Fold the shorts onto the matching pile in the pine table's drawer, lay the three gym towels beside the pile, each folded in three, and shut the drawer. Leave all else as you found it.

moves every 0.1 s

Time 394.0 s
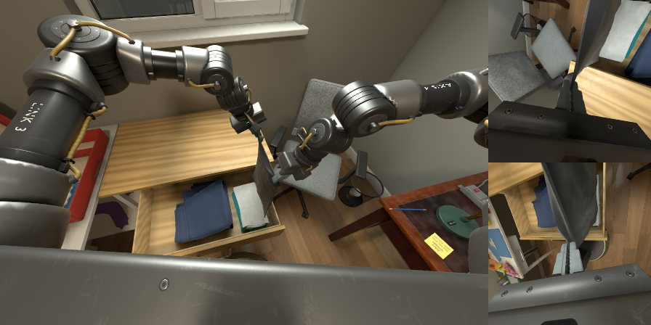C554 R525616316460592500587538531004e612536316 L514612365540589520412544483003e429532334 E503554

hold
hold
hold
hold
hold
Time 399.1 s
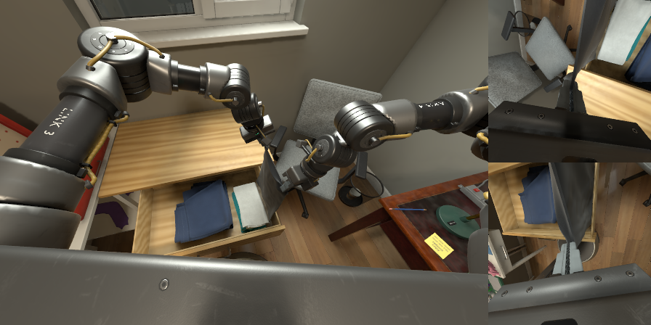C554 R534626314464593501586532541004e617543314 L520622363535591521409539483003e440536335 E503554

hold
hold
hold
hold
hold
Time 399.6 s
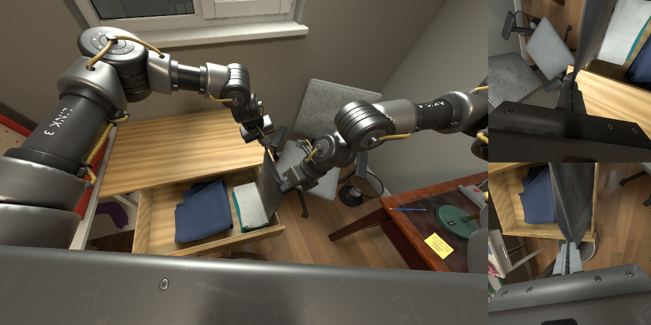C554 R534626314464593501585532541004e617543314 L520622362535591521409539483003e440536335 E503554

hold
hold
hold
hold
hold
hold
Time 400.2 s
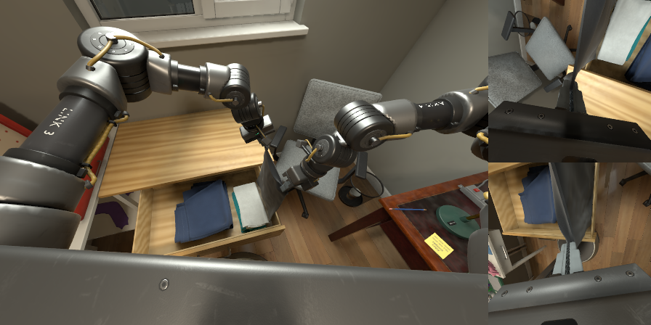C554 R534626314464593501585532541004e617543314 L520622363535591521409539483003e440536335 E503554

R498501499 L498502499
R496502498 L496503499
R493503498 L493504498
R490503498500500501500 L491503498
R489503497 L489503497
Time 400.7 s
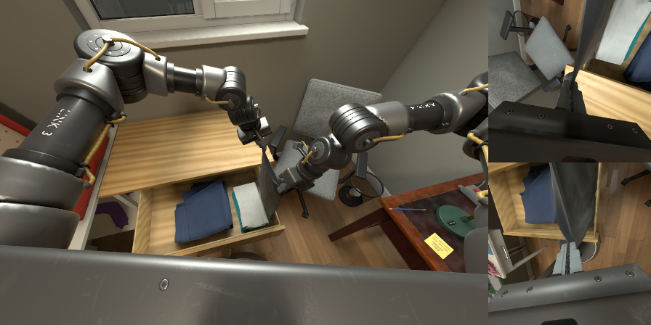C554 R531627313464593501585533541004e614544315 L517623362535591521409539483003e437537335 E503554

R489501497500499501500 L489502497501500500500
R488501497500499501500 L489501497
R488501497 L489501497
R488501497500500502500 L488502497501501499500
R488501497500499502500e493502504 L488502497
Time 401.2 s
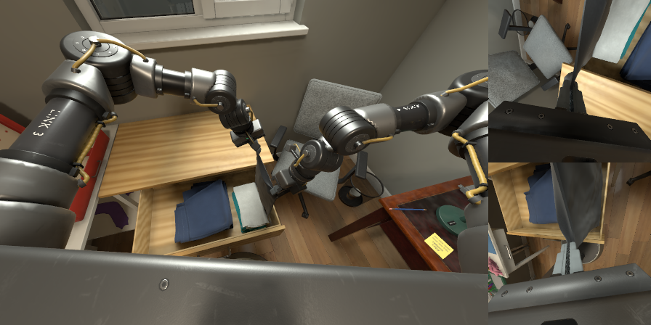C554 R524628312462592500584535541004e610546318 L511624360536591522410540484003e431538335 E503554

R488502497e492501505 L489502497
R489502497500499501500e490501505 L489502498
R489503496500499502500 L489503497
R489504496 L489504497501500500500
R489502497500499501500 L490502498
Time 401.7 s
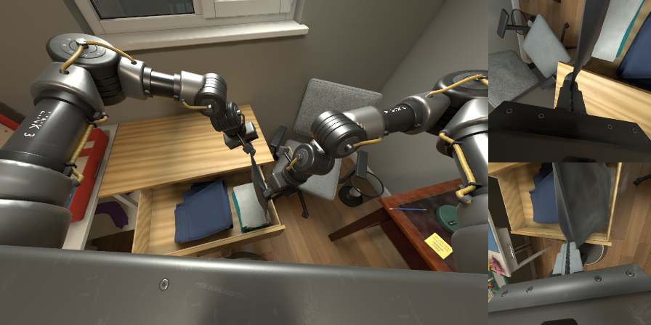C554 R519629310460591500583537543004e605547321 L506625359536590523410540484003e425538335 E503554

R489502497500499501500 L490503498
R491502498 L491503498
R493502498500499501500 L494502498501500500500
L497501499
hold
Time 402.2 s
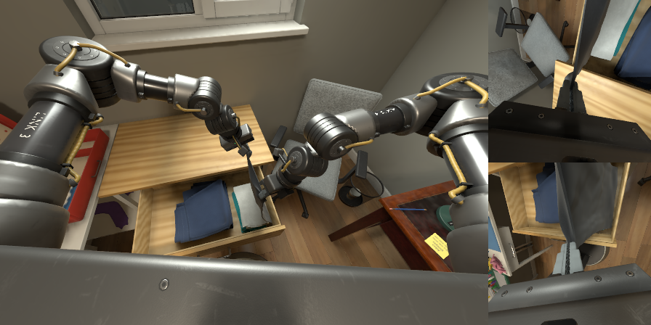C554 R515630309458591499582538544004e602549322 L503626358536590524410541484003e421539334 E503554

R500500500
hold
hold
hold
hold
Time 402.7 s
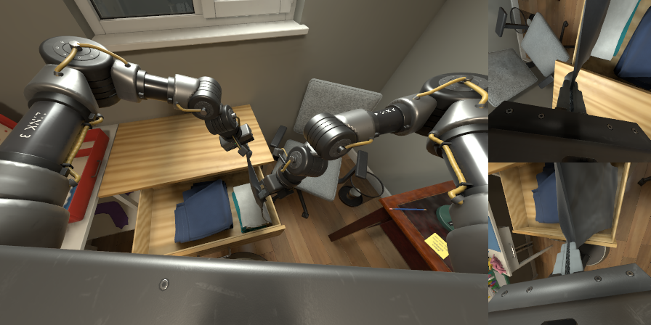C554 R515630309458591499582538544004e602549322 L503627358536590524410540484003e421539334 E503554

hold
hold
hold
hold
hold
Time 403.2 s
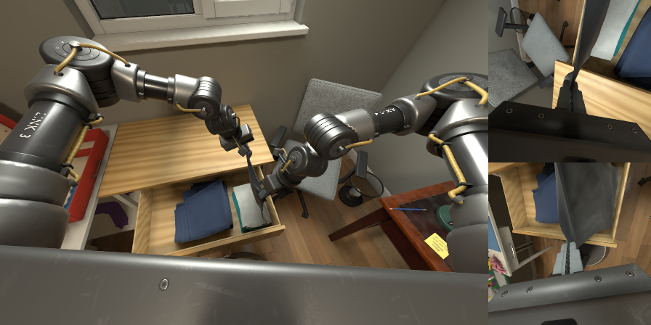C554 R515630309458591499582538544004e602549322 L503627358536590524410540484003e421539334 E503554

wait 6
R497500499
R493500498 L499500499
R489500497 L497501499
R487501496 L496502499
R488503497500501500500 L495503499
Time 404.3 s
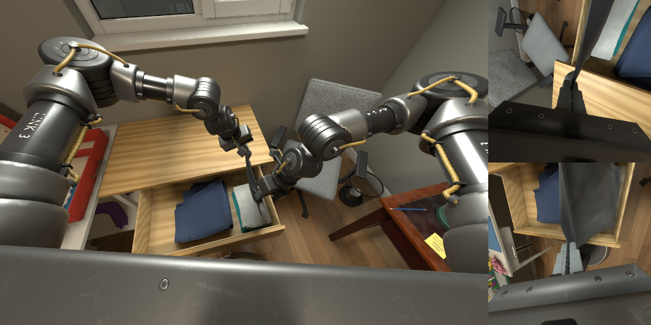C554 R512630309458591499582538544004e597549324 L502627358536590524410540484003e420540334 E503554

R490505498 L494505499501501500500
R492508499500501499500 L493508499
R493511499499501499500 L492511499502500500500e492505499
R494513499499502499500 L491513499e492507499
R494515499 L491514498e492510499
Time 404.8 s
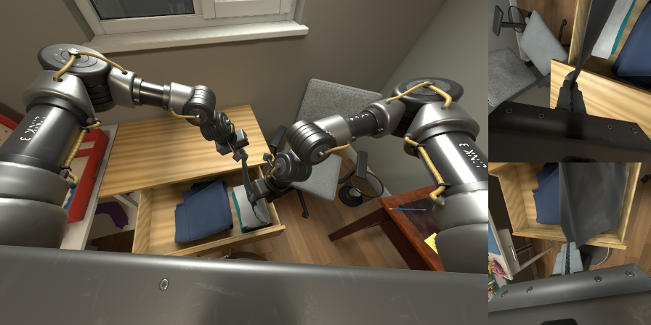C554 R507635308460592499583537541004e591553326 L498632358536589526410541486003e417543334 E503554

R495517499500501499500 L491516498501501499500e491512499
R496517499500501499500 L491515499502501499500
R495515499500502499500 L492514499
R495515499500502499500 L493515499502500500500
R496514499500502498500 L493514499
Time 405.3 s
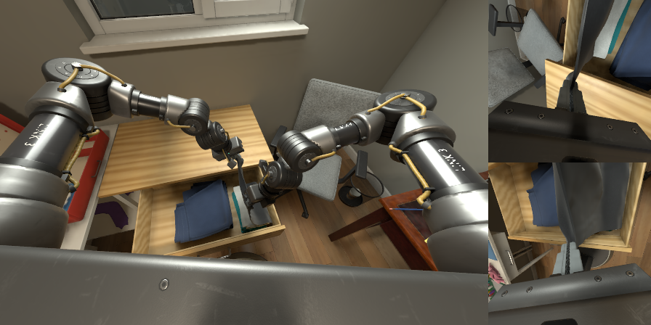C554 R505642307461592500585536539004e587560326 L494639357537589527410542487003e413548333 E503554

R496514500499502498500 L494514499502500500500
R496514500499503499500 L494514500
R496514500499503499500e492508500 L495514500502500500500
R497514500500503498500 L496513500
R497514501500503498500 L495514500502500500500
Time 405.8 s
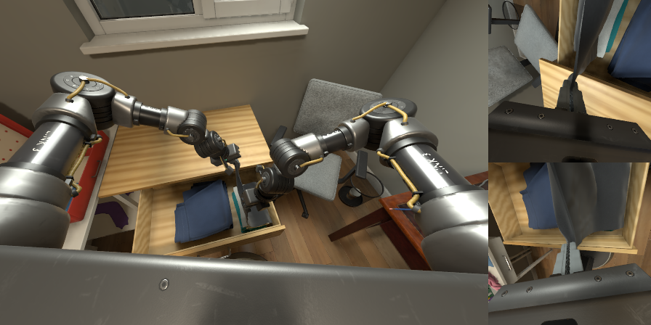C554 R502651307464593501588533535004e582565326 L491647357537588530410542488003e411555332 E503554

R497514500500503499500 L495515500
R497514500499503499500 L496514500
R498511501 L498511501501501500500
R499508500500502499500 L498508501
R500504500 L499504500501500500500
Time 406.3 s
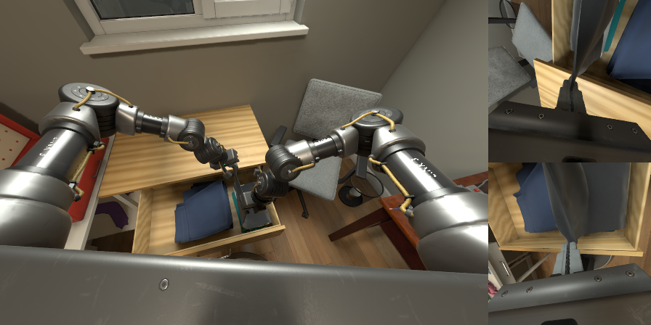C554 R501657308466594502590532531004e580570326 L489654357537587531410542489003e410560332 E503554

hold
R500500500 L500500499
hold
hold
hold
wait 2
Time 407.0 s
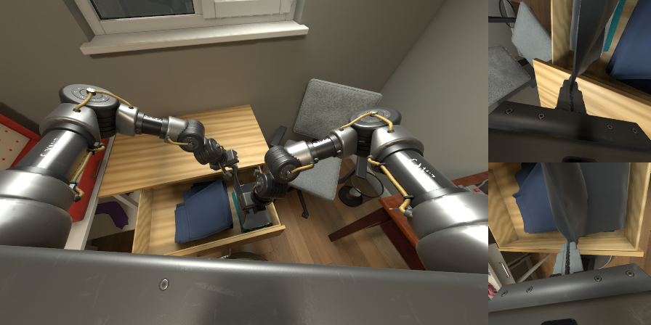C554 R501658308466594502590532531004e580571326 L489654357537587532410542489003e409560332 E503554

R503500501499501499500 L502500501
R507500502 L504500501
R511500504499501499500 L507501502
R514501504500501498500 L509502503501500500500
R515501505500502498500 L511503503
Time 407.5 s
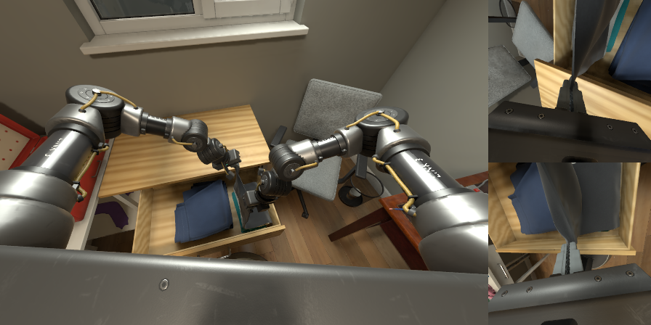C554 R506658309468595502591530529004e583570325 L492655358537587532410542489003e412561332 E503554

R515501504499502498500 L510504503
R514502504499501498500 L510505503501500500500
R513503504500501498500 L510505503e512503502
R512506504500501498500 L510506503502501500500e514503502
R512508503500501498500 L510508503e513506501
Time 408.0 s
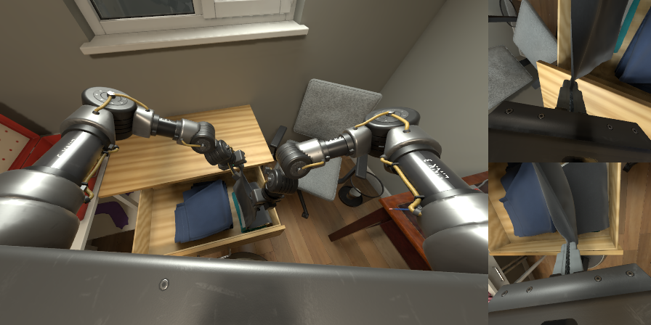C554 R513660312471596502592527527004e588569324 L497658360537586534410542490003e418563333 E503554

R512510503500501498500 L511510502501500501500
R511512503500501498500e504503498 L511511503
R510514503500502498500 L511511503501500500500
R509514503500502498500 L510512503
R508512502500501498500 L509510502501500500500
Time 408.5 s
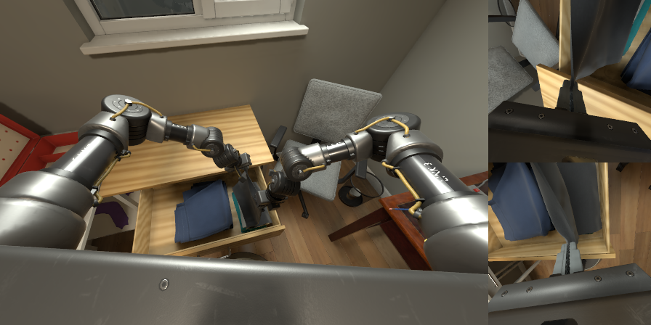C554 R517666313474596502593525525004e591572323 L502663361537586535410542490003e424568333 E503554

R506509501 L506508502
R503505500 L503504501
hold
R500500500
hold
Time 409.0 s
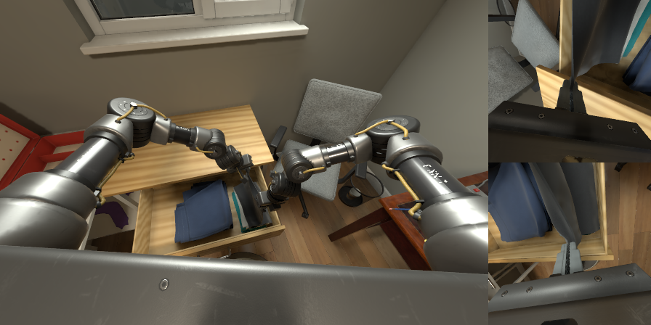C554 R519668313475597502594524525004e591574322 L504665362536586535410542490003e426570333 E503554

hold
hold
hold
hold
hold
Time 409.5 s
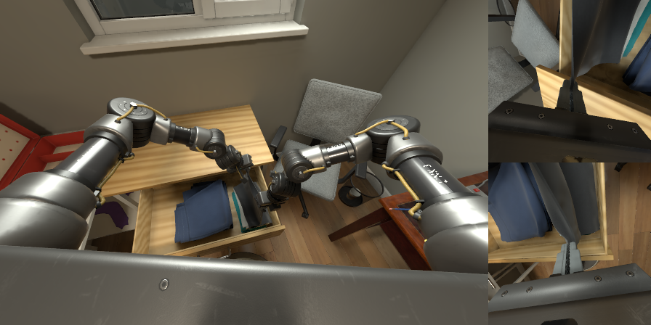C554 R519668313475597502594524525004e591574322 L504665362536586535410542490003e426570333 E503554

hold
hold
hold
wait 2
R502501500500501499500 L502500500
R504502501 L505500501
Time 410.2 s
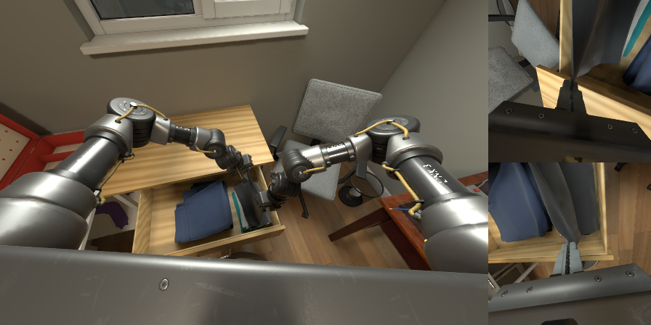C554 R519668313475597502594524525004e592574322 L504665362536586535410542490003e427570333 E503554

R506503502500500498500 L508500502501501500500
R508504503500500498500 L510499503
R508504503500500498500 L510499502501500500500
R508505503500500498500 L510500502
R508505503500500497500 L510500503
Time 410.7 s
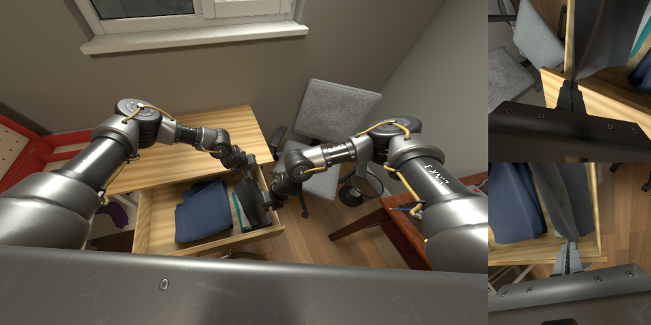C554 R523670315478597502595521525004e593574322 L509665363536586536410542491003e431571333 E503554

R509504503 L511499503501500500500
R509504503500501498500 L511499503
R509504502500501498500 L510500503
R507504502500500498500 L509500502
R504503502500500498500 L506499502
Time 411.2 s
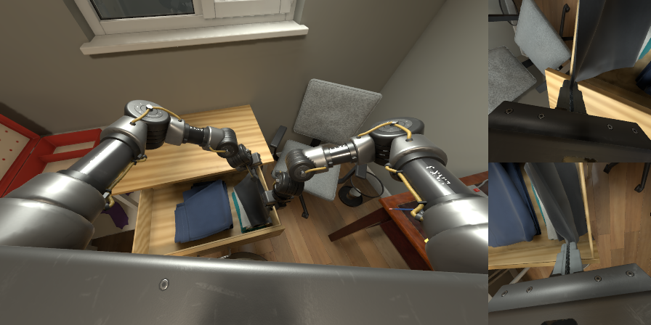C554 R527673316481598502595518525004e594574321 L514665364536586537410542491003e436572333 E503554

R502502501
hold
L500500500
hold
hold
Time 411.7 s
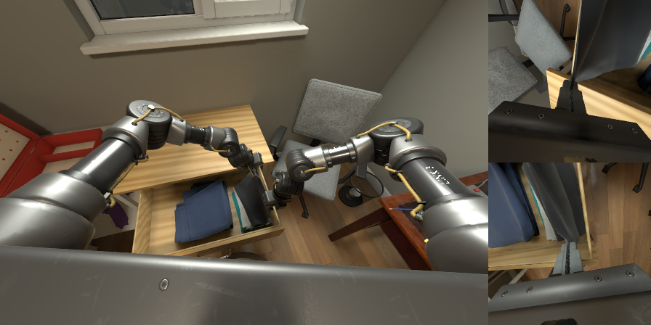C554 R528673317482598502595517525004e594575321 L515665365536586537410542491003e437572333 E503554

R500499499
R498497499 L498498499
R496494498500500501500 L495496498
R494490496500499501500 L493493497
R493488495500499502500e497491503 L491492495
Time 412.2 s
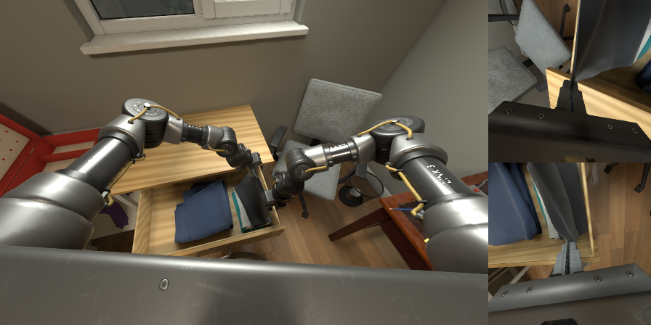C554 R526670315481598502595518525004e594574322 L513663364536586537410542491003e435571333 E503554

R491487495500499502500 L490491495499501500500
R491487495500499502500 L490491495
R491487495500499502500 L490491495
R491487495500499502500 L490491495499500500500e491488502
R491487495500499502500 L490491496e491488502
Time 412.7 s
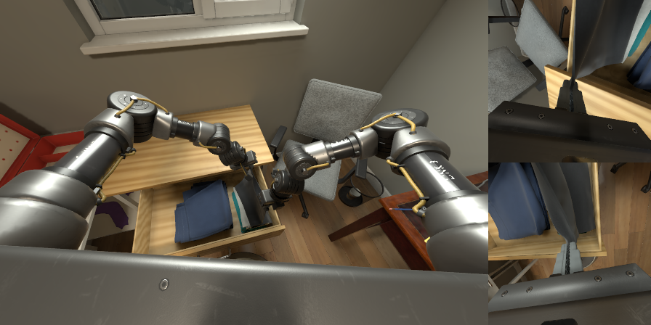C554 R521663313477597502594522527004e592570323 L508659361536586536410542491003e429566334 E503554

R491487495500499502500 L490491495e490491501
R490487495500499502500 L490490495499500500500e488493500
R490486495500498502500 L489490495
R490486495501498502500 L489490495
R491485494501498502500 L490488495499501500500
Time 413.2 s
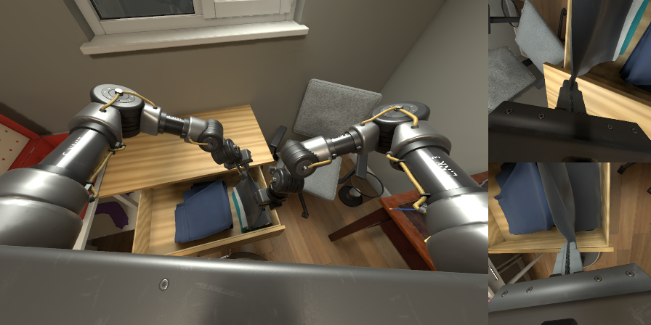C554 R516656310473596502592525530004e590566325 L502654359536586535410542490003e423562334 E503554

R491484494501498503500 L490487495498501500500
R491484494500498503500 L489487494
R490485495500498503500 L489488494499500499500
R490487495501497502500 L489489495499500499500
R489491495501497502500 L488493495498500500500
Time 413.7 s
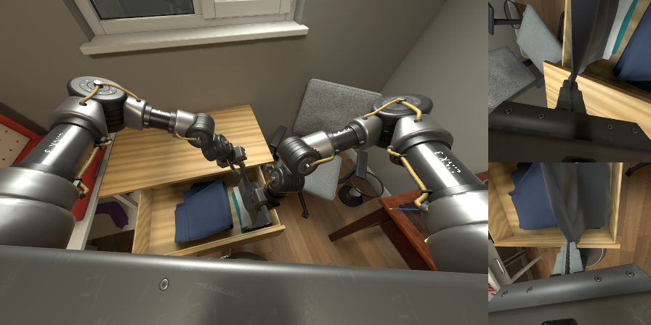C554 R512649308469595502590528534004e588562326 L497647356537587532410543489003e416557334 E503554

R488495496500498502500 L488496495
R486500496500499502500 L487500496
R485505496 L486504496
R486508496500500501500e487507502 L487507497
R489511497500500501500e490509500 L490509497
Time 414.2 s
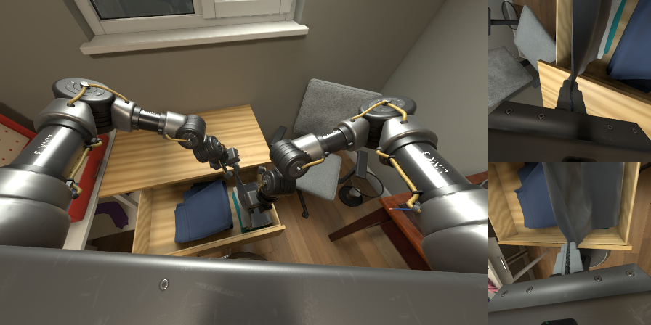C554 R505650306467594502589530535004e582564327 L490649354537587531410542489003e410557332 E503554

R494513499 L494512499
R498514499500501500500 L498514499
R500513499 L500512500501500500500
R500510499500501500500 L500510500e502505500
R500505500
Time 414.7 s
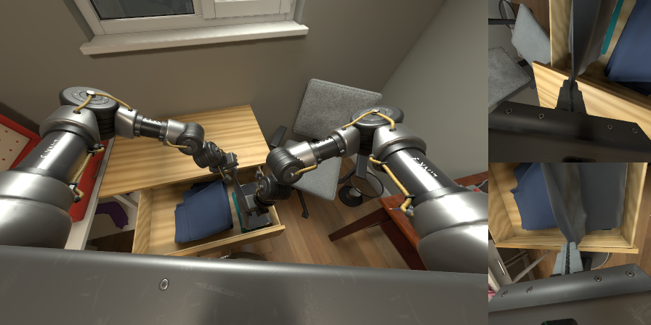C554 R503657305467594502589530533004e580570326 L489655354537587532410542489003e409561331 E503554

hold
hold
L500500499
hold
hold
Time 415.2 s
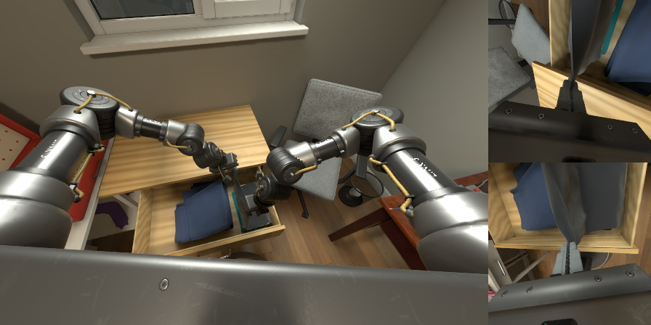C554 R503657306467594502589530533004e580570326 L489655354537587532410542489003e409561331 E503554

hold
hold
hold
hold
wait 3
R503500500499500500500 L503500501
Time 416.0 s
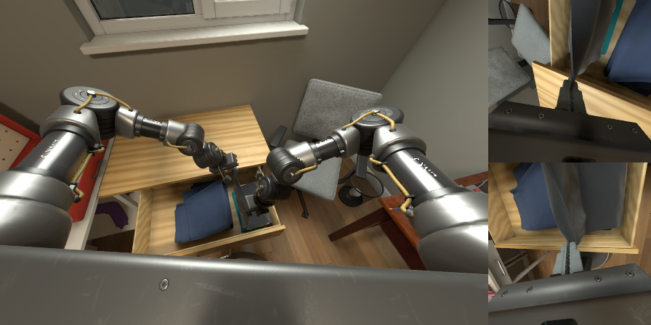C554 R504657306467594502589530533004e580570326 L489655354537587532410542489003e409561331 E503554

R507501501499501499500 L507500502
R512502502 L512500502501500500500
R515503503499501499500 L515500502
R516503503499501499500 L515501503
R515504503500501498500 L514502503501500501500
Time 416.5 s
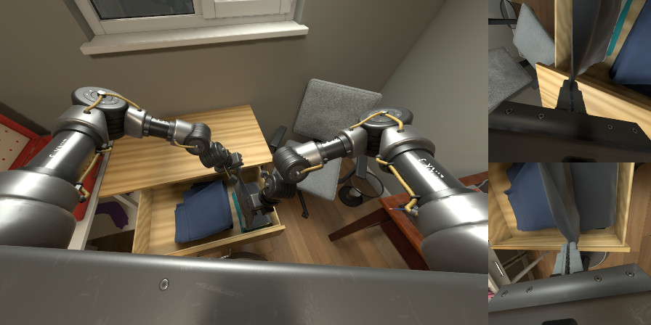C554 R509658307469595501590529532004e586570325 L494655355537587533410542489003e414562332 E503554

R513506503500501498500 L513504503
R512508503500501498500 L512507503502500500500
R512510503500501498500 L512509503
R512512503500501498500e505502498 L511511503
R511513502500501498500e504504498 L511513503501501500500
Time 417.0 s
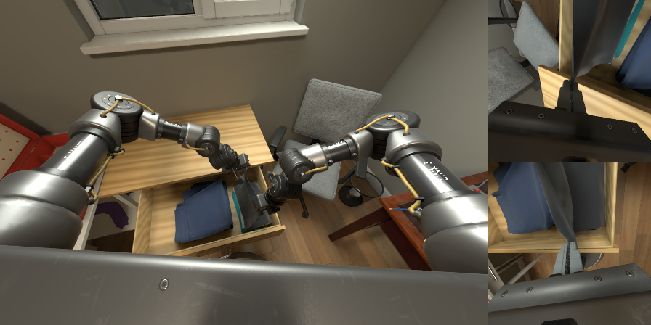C554 R516663308472596502592526530004e590571323 L501659357537586534410542490003e421566333 E503554

R510513502500501498500 L510515502
R508512502 L508513502501500500500
R506510502500500499500 L505509502
R503505501500500499500 L502505501
hold
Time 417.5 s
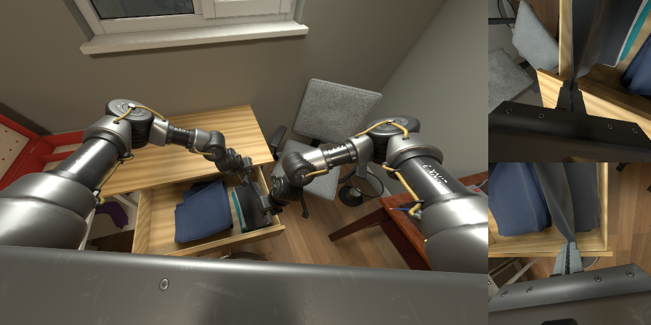C554 R520668309475597502593524529004e591574322 L504665358536586535410542491003e425571333 E503554

hold
hold
R500500500
hold
hold
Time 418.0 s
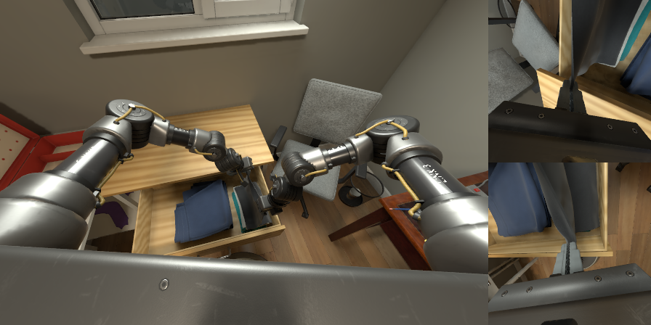C554 R519668309475597502593523529004e591574322 L504665358537586535410542491003e425571333 E503554

hold
hold
hold
hold
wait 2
R502503500500501499500 L502502500
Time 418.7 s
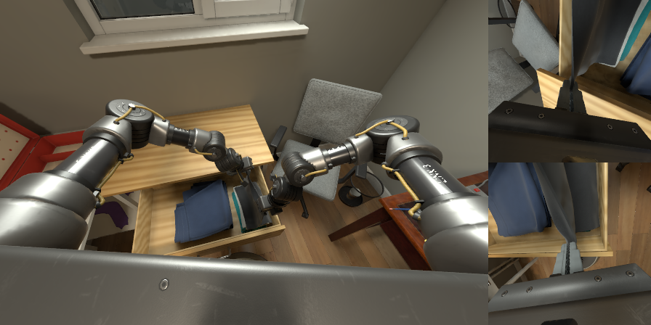C554 R520668309475597502593523529004e591574322 L505665358537586535410542490003e425571333 E503554

R505506501500501498500 L505505501501500501500
R508509503 L508509502
R510512503500500497500 L510511502501500500500
R511514503500501497500 L510512503501500500500
R510514503500501497500 L510512503502501500500e513508498
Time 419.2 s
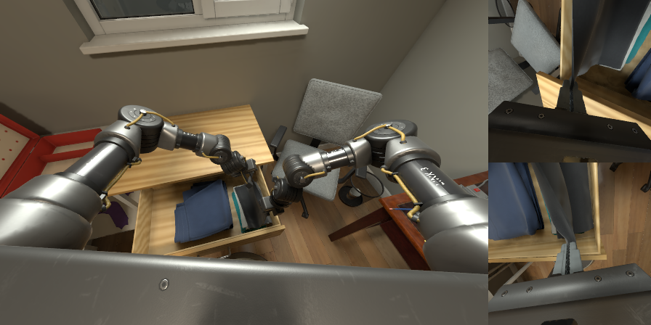C554 R524674311479598502594520528004e592576321 L509670359536586537409542491003e430575332 E503554

R509514503500501497500 L509512503e514507498
R508514502500501496500 L510512502501500500500
R507514502500501496500 L509513502
R507514502501501495500 L510512502502500500500
R507515502501502494500 L509512502
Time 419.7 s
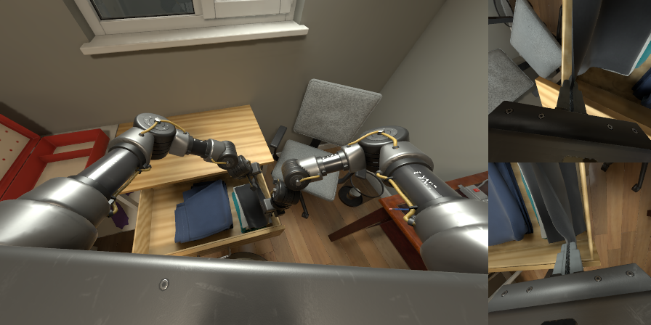C554 R528681312486599503596513527004e591581320 L514677360536585538409542492003e437580331 E503554

R507516501501502492500 L509512502502500501500
R507516502502502491500e486516498 L509513502
R506515502502501491500 L509513502502500500500
R505513501501501493500 L507510502
R503509500501501495500e491510497 L505507501
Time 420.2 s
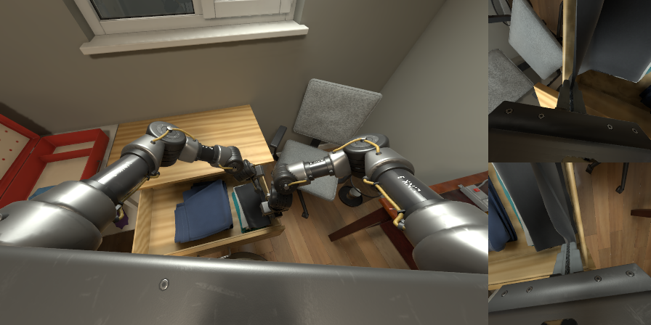C554 R531689313499600505597500524004e584587320 L518683361535585540409541493003e443585328 E503554

R502505500e497508497
Re498503499 L501501500
R500500500500500499500
hold
hold
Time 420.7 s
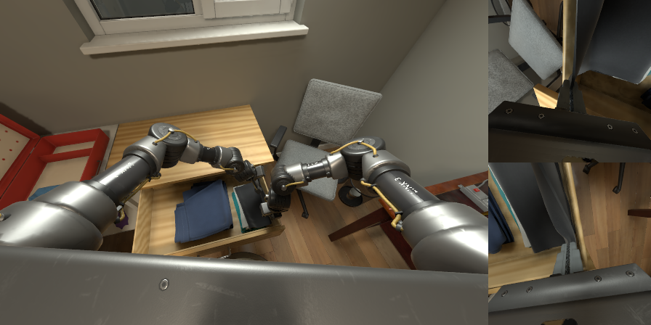C554 R531690313501600506597498524004e582589319 L519684361535584540409541493003e444586328 E503554

R499501500500500499500 L498501499
R498502500501500498500 L495503499501501501500
R497503500501500496500 L491505498
R496504500501500494500 L489507498501500500500
R495504499501501494500 L488508498501500500500
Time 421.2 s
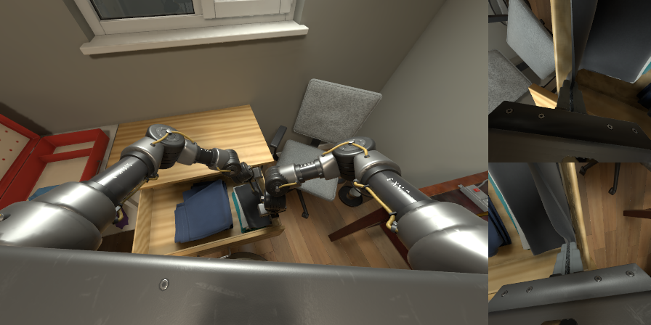C554 R530691313507600507597492524004e577590319 L515686361535584541409541494003e441587328 E503554

R494505498502501495500 L488509497501500500500
R494506498502500496500 L489509497501500500500
R493506498502500496500 L490509497502500500500
R492506498502500496500 L490508497
R492506498501500496500 L489509497
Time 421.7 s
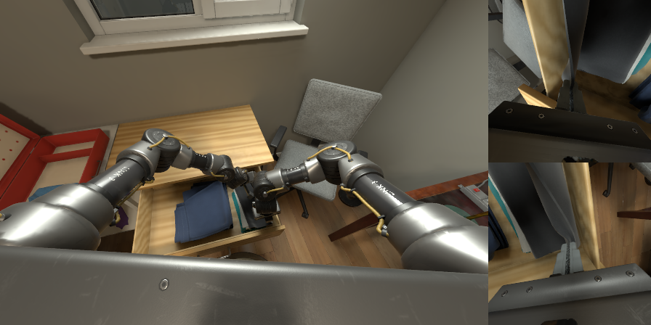C554 R526694312514599510596484523004e567593319 L509691359535583543409541494003e437590327 E503554

R492506498501500496500 L489510497501500501500e490510495
R493506498501500496500 L490510497e489512494
R493506498502500497500 L490510497e491509495
R493505498502501497500 L489510498501500500500
R494505498501501497500 L490510498
